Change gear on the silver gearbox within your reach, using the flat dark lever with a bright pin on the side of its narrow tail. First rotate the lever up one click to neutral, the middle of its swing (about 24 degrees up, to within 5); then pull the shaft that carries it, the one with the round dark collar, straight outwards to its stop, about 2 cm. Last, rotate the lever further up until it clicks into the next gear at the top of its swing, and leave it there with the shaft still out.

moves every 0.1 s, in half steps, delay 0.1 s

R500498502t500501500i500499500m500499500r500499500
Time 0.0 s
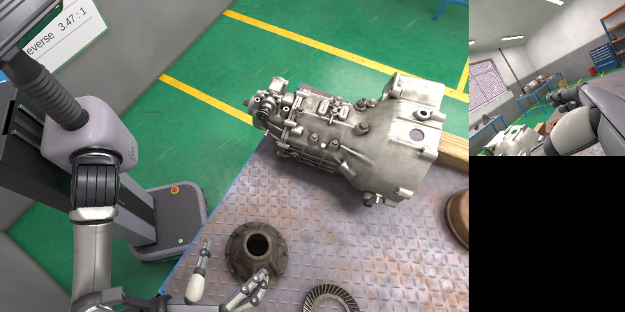C563 R493608261549510586586483453081t513490603i518589604m503590605r489590602e408670240

R504504514496500500500t500509501i500491501m500491500r500491500
R510510529492502503500t500511501i500486501m500488500r500488500
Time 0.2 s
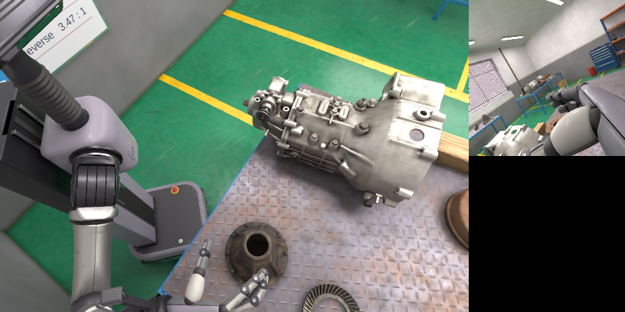C563 R494608261549511586586483453081t513492604i518586605m503587605r489587602e408670240

R519522552487502506500t500514501i500487501m500488500r500489500
R525532575481502508500t500508500i500498500
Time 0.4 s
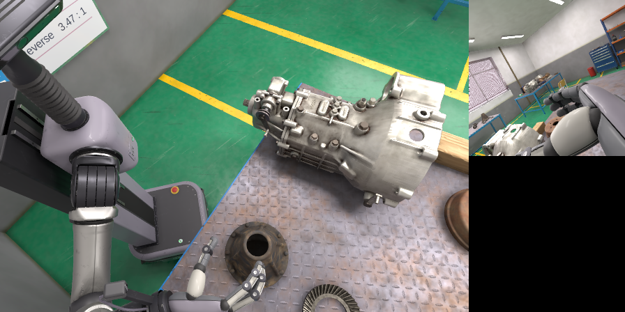C563 R495610264550514586586483453064t513501605i518576606m503578605r490578602e407669240

R532542595475504511500t500513500i500495500r500494500
R533548607469504512500t500503500i500497500m500496500r500497500
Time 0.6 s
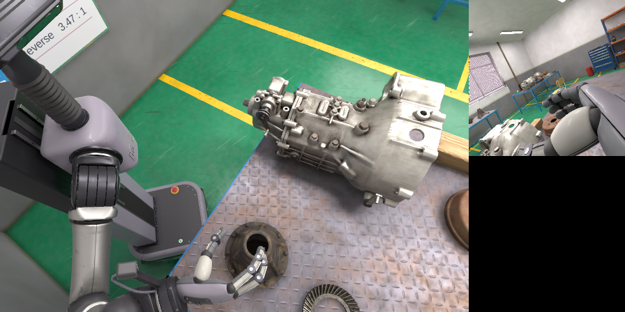C563 R497613271550521584587483453056t513507605i518575606m503575605r490575602e407667240

R532552613467504512500t500501500m500496500r500496500
R531554617467504512500t500509499i500496500m500496500
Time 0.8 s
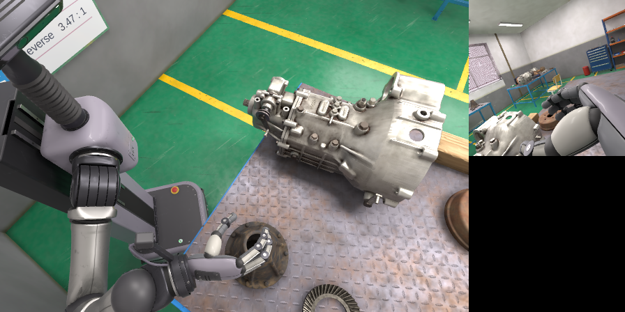C563 R500618280550530581587481454052t513508605i518572606m503573605r490573602e408664239

R527556618469504512500t501523496i500489499m500494499
R525556618469504514500t500497500i500500499m500499500
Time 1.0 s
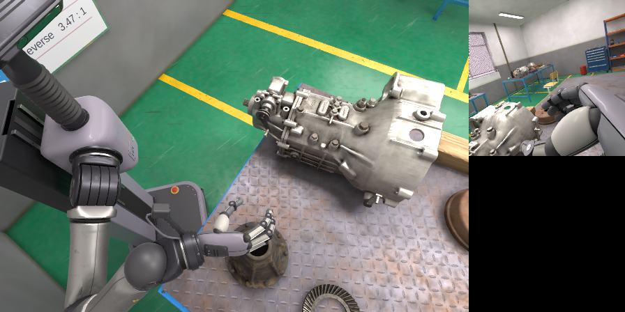C563 R503623289550539578587480454039t513518604i518568606m503570605r490572602e410660237

R521558618469504514500m500501500
R519558619467506514500i500506500
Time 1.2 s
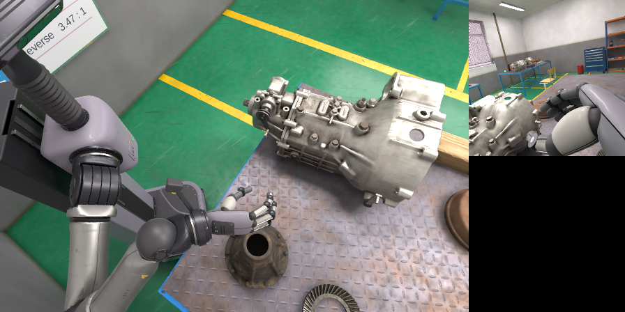C563 R505628298549547573587480455044t513513604i518569605m503570605r490572602e415655237

R516560617467506512500t500494500
R515560617467504512500
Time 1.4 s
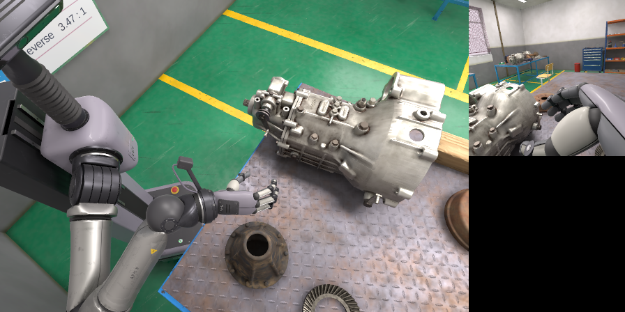C563 R506632305548554569587480455050t513508605i518571605m503571605r490572602e417652237

R511562618469504512500
R509562618469504512500
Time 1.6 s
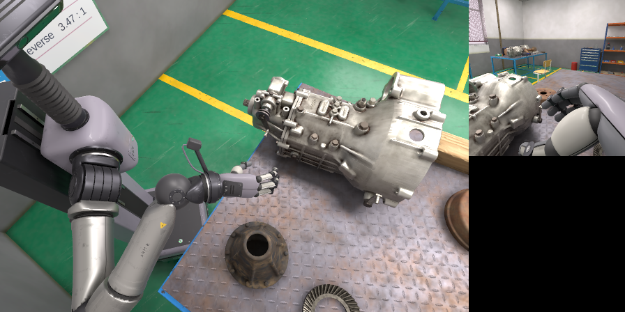C563 R507637314547561564587479456051t513508604i518571605m503571605r490572602e425645238

R505564618469504512500
R502564617467504512500
